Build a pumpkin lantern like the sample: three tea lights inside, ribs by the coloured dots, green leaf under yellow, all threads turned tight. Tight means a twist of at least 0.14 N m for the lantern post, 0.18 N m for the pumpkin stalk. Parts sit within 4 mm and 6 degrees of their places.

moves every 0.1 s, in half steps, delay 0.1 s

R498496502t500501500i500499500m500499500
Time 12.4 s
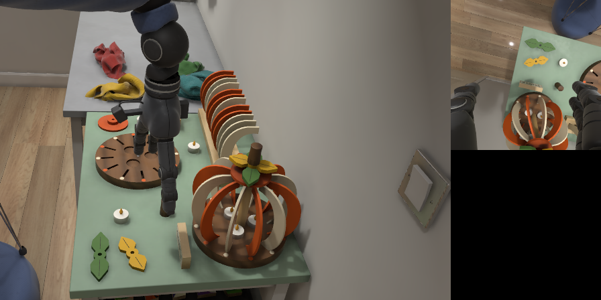C535 R483644425499600500465500594152t500408677i515590678m485590678e408532350

R498490502t500509500i500491500m500491500e496490503
R496478502t500512500i500488500m500488500e486464516
R496468502t500511500i500489500m500489500e479448526
R496466503t500509499i500490499m500490499e476444529
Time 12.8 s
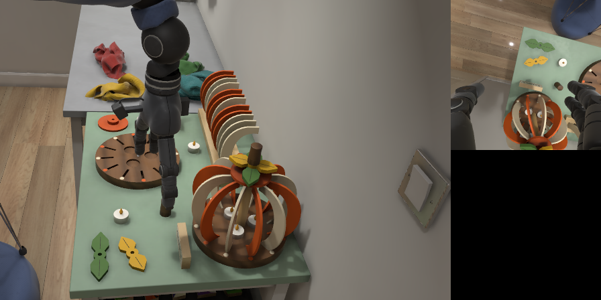C535 R483643425499600500465500594143t500416677i515582679m485582679e406528352

R498474502t500507499i500489499m500489499e481460522
Rt500506500i500489500m500489500e493484509
Rt500506500i500488500m500488500
Rt500507500i500488500m500488500
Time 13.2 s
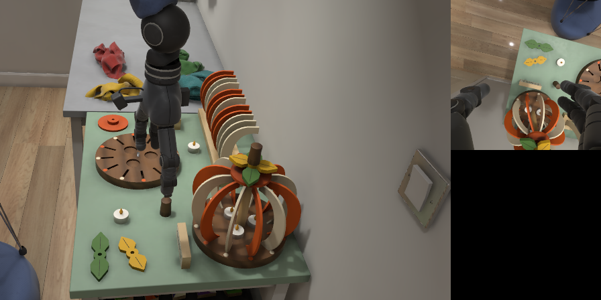C535 R483638425499600500465500594118t500427677i515567678m485567678e402519357

Rt500508500i500488500m500488500
Rt500508500i500488500m500488500
Rt500509500i500488500m500488500
R494494503t500509500i500488500m500488500
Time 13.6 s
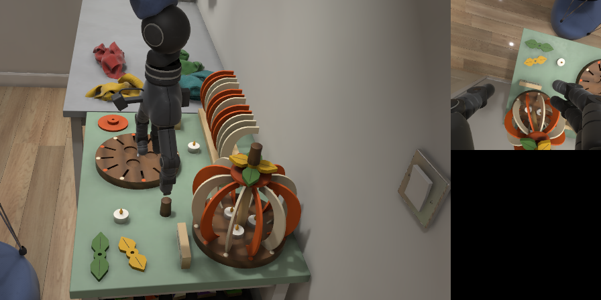C535 R483638425499600500465500594095t500436677i515553678m485553678e402519357

R494492503t500509500i500488500m500488500
Rt500509500i500489500m500489500
Rt500509500i500495500m500495500
Rt500511500i500495500m500495500
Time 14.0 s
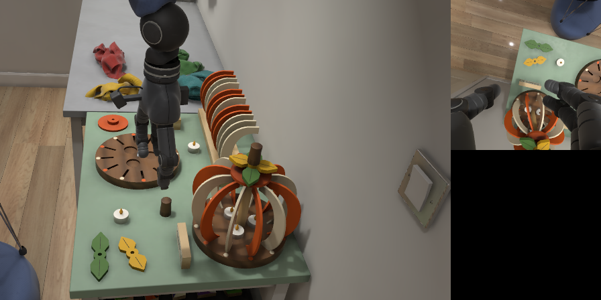C535 R483638425499600500465500594074t500445677i515541678m485541678e402518357

Rt500512500
Rt500507500i500499500m500499500
R496492502t500506499i500493499m500493499
R498480502t500504500i500499500m500499500e502490496
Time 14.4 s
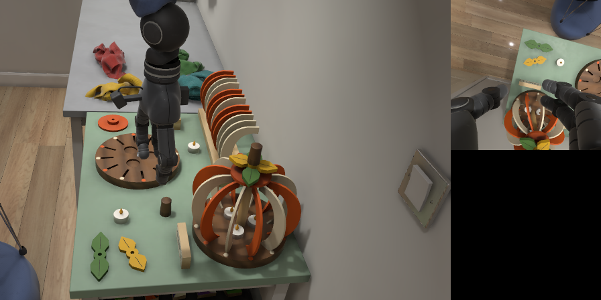C535 R483638425499600500465500594057t500458677i515537678m485537678e402518357

R498464502t500507499i500495499m500495499e504472497
R498452502t500502500i500502500m500502500e502460498
R496446502e498458498
R496448502e500460498
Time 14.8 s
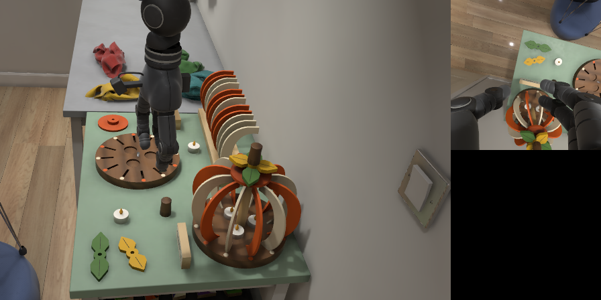C535 R483631425499600500465500594048t500463676i515534678m485534678e402512357

R498450502e502460498
R498454502e504462498
R498456502e504464497
R496456502e502464496
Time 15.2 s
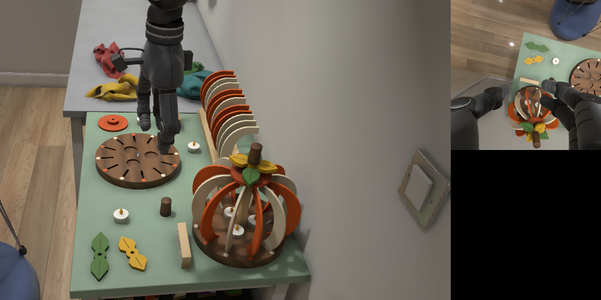C535 R483620425499600500465500594051t500462676i515536678m485536678e401503358

R496458502e502464496
R496468502e507470495
R498484502e509486495
R498494502
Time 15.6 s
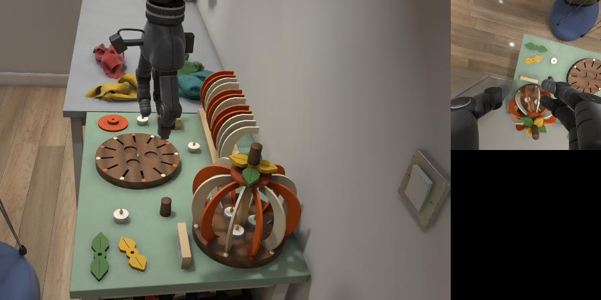C535 R483613425499600500465500594051t500462676i515536678m485536678e401494357

hold
hold
hold
hold
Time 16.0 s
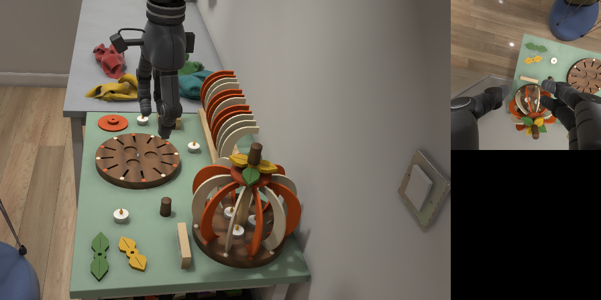C535 R483613425499600500465500594051t500462676i515536678m485536678e402494357

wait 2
R496496500
R496496498
R496496498
R496498498502502498500
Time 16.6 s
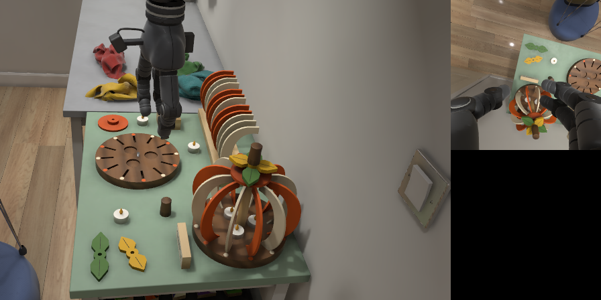C535 R483613424499600500465500594051t500462676i515536678m485536678e401494357

R496498498
R495496493
R495496493502502500500
R495496495
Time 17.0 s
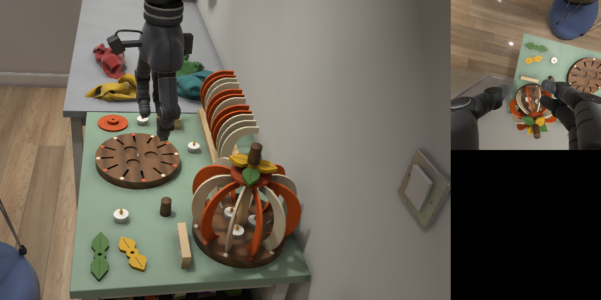C535 R482613423500600501466499594051t500462676i515536678m485536678e400495355

R495498493502502498500e492510487
R495498493504502498500e490510487
R495498491e488514482
R495496491504502498500e490516483
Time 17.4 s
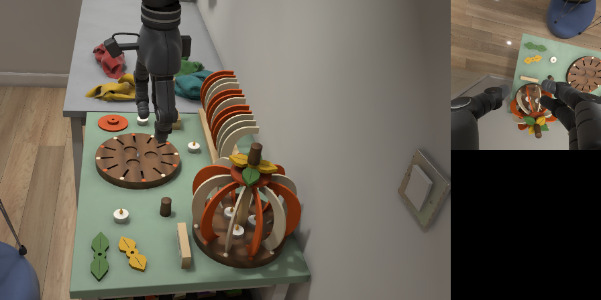C535 R482613422500600504467497594051t500462676i515536678m485536678e398496353

R493498491e488518480
R493498491504502498500e488518480
R493500491504502498500
R493498491504502498500
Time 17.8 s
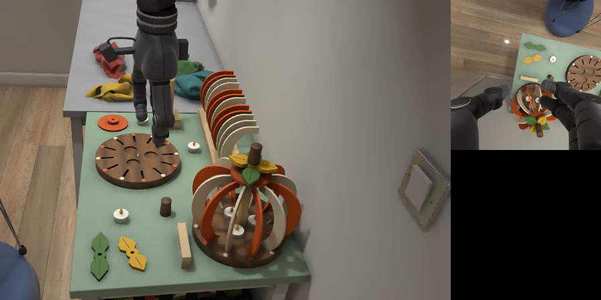C535 R481613419501600507469494595051t500462676i515536678m485536678e395499349

R493500491504502498500
R493500491506502501500
R493500491506502499500
R493502491506502499500
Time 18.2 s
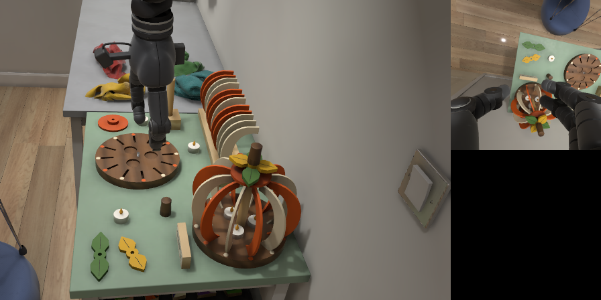C535 R480614417502599511470490595051t500462676i515536678m485536678e392503345

R493502491506502499500
R493504493506502499500
R493504495506502499500
R493504495506502499500
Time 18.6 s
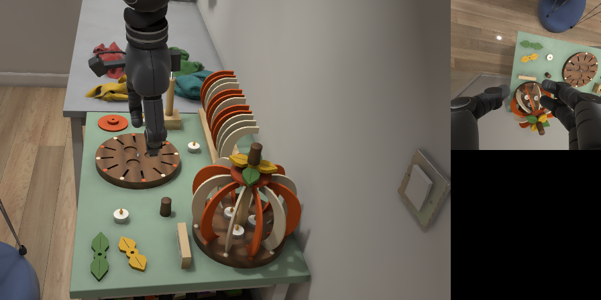C535 R479615415503599516471486595051t500462676i515536678m485536678e388509340

R493506495506502499500
R492508497508502499500
R492506499508502499500
R494506499508500499500
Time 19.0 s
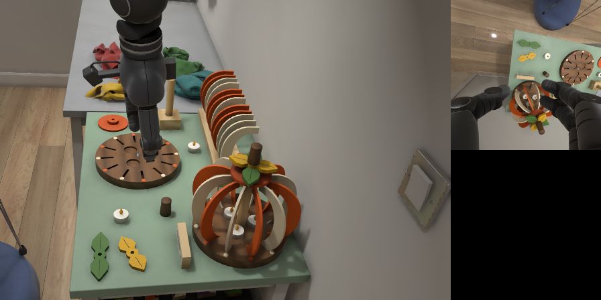C535 R478617414504598521473480594051t500462676i515536678m485536678e385515335

R494508501508500499500e490536481
R494508503508500499500e490540479
R493508505508500499500e490542479
R495510505508500499500e492542481
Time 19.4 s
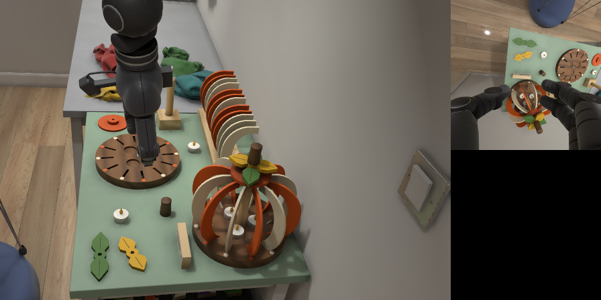C535 R477619414504596527473475593051t500462676i515536678m485536678e382522331

R495510507508500499500e494544481
R495510511510500499500e494546481
R496510514510498499500e498544484
R496512516510498499500e500544486
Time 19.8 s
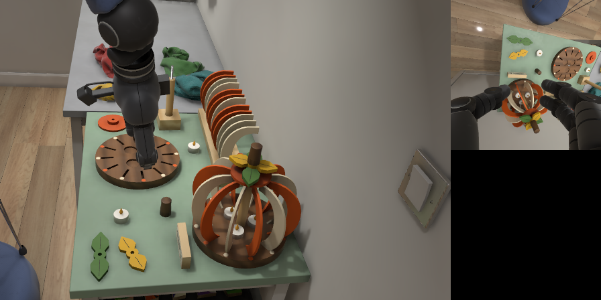C535 R477622416505594534472468591051t500462676i515536678m485536678e380531327

R496512518510498499500e498544486
R498510520510496499500e500544486
R497510522508496499500e505544489
R499510524508496499500e509544491
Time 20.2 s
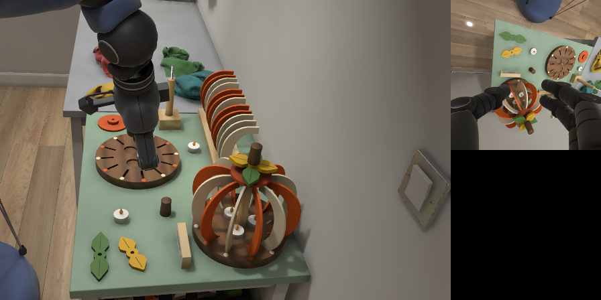C535 R477625420504591541470462587051t500462676i515536678m485536678e381540324

R499508526510496499500e505544491
R500508530510496499500e509542493
R500506532510496497500e507538495
R500506534510494497500e510538497
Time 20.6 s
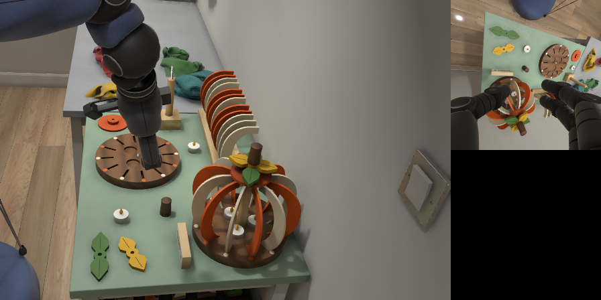C535 R477628425504588547468457584051t500462676i515536678m485536678e383550322

R500506534508494499500e515542496
R499506538508494499500e520542500
R501504540508492497500e518536500
R501502540508492497500e518530502
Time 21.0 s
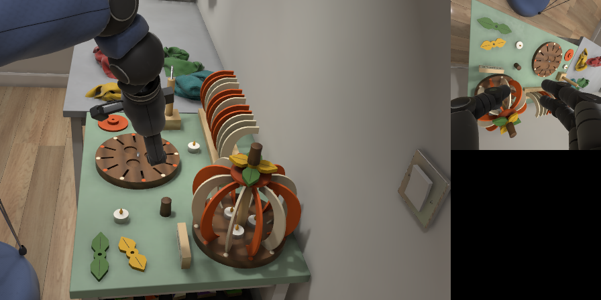C535 R478630433502584554463451579051t500462676i515536678m485536678e387559322

R501500542508492499500e522530503
R499500544508492499500e524532505
R500498546508492497500e522528505
R500496546508490497500e525528507
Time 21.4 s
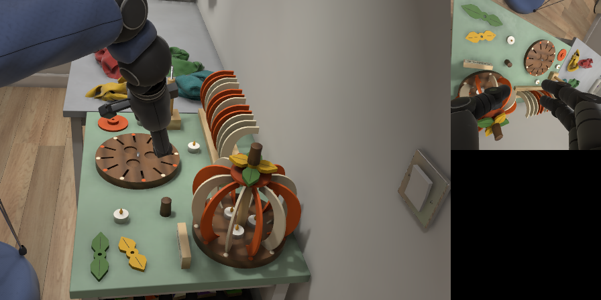C535 R479630443500581559458447573051t500462676i515536678m485536678e392567323

R500496548508490497500e527526509
R500494550506490497500e531524510
R498494548506490497500
R498494548506488497500
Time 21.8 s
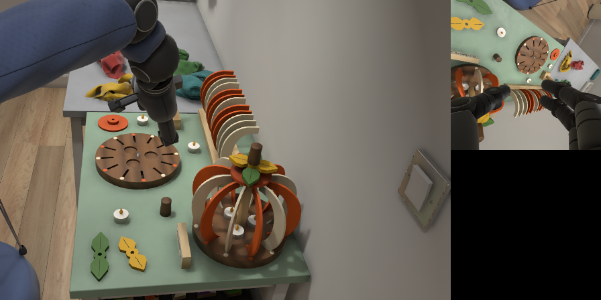C535 R479630453497578563451444567051t500462676i515536678m485536678e399573325

R496494550504488497500
R496496550502488496500
R494496550502488496500e534510516
R492496549502486496500e532504516
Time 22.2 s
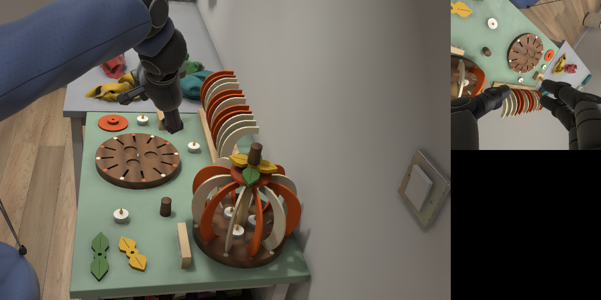C535 R479630463493576565444443561051t500462676i515536678m485536678e408578329

R490496547500486496500e534500518
R490496551501484494500e540502521
R489496557499482494500e549498528
R487498555499482494500e545498528
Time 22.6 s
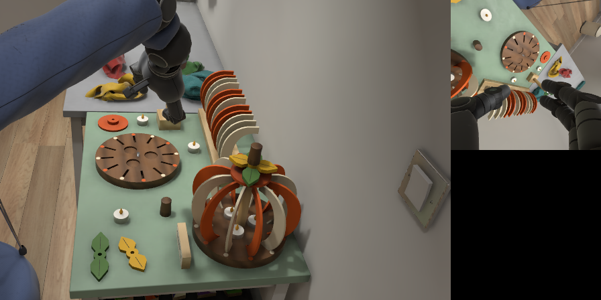C535 R478630472489576564437445555051t500462676i515536678m485536678e415578333

R487500545497484496500e539492525
R485500539497484496500e538490523
R488498537497484494500e536490522
R488500535495484493500e537488525
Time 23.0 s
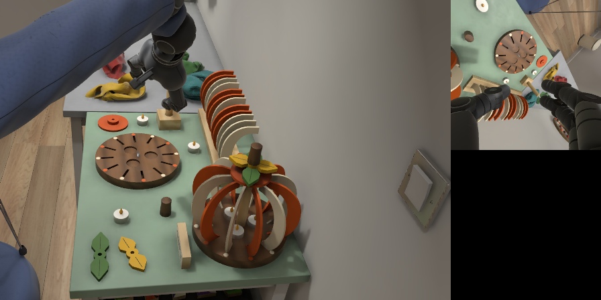C535 R476630481485577562430448548051t500462676i515536678m485536678e425577339

R488498535495484493500e535480524
R488498533495486495500e533480526
R486498531493486493500e533482526
R487498527493486493500e529478526
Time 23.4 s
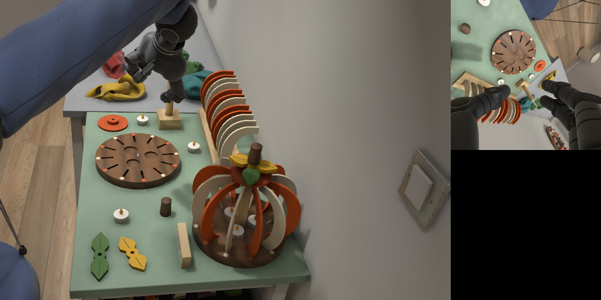C535 R473631488481581556422453541051t500462676i515536678m485536678e434573346

R489496525493486493500e527470525
R491494523493486493500e525466523
R489496521493486493500e525472527
R490496519491486493500e525470525
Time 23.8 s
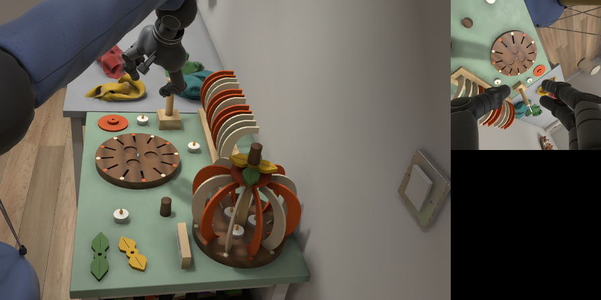C535 R472631493480584551416459535051t500462676i515536678m485536678e440567352

R492496515491488493500e521466525
R492494513491488493500e518464520
R493494511491488493500e517468522
R495494509491490493500e514464520
